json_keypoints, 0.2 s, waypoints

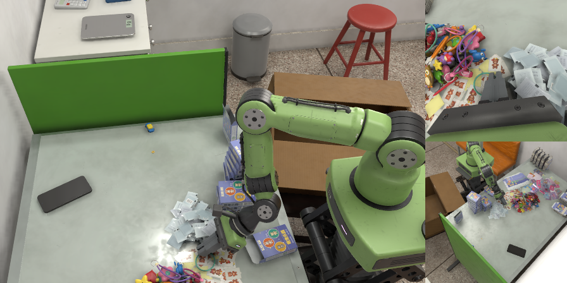R 462 -8 773, 74 5 -67, 7 -100 0, 3. Camera 545 588 1836, -12 -68 -73, -99 16 1
{"arm": {"points": [374.0, -13.8, 853.5, 461.7, 4.0, 772.8, 463.3, -19.0, 772.8]}}

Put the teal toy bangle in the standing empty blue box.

{"arm": {"points": [373.8, -13.6, 856.3, 461.6, 5.7, 775.6, 463.4, -20.2, 775.7]}}
